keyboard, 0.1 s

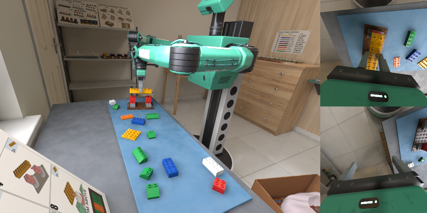R -177 210 1138, -1 100 1, 24 1 -97, 110. L -98 282 874, 0 100 0, 16 0 -99, 30. Base. Camera 401, 3 40 91, 100 -6 0

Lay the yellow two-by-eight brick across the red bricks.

L> f3 w1 x12
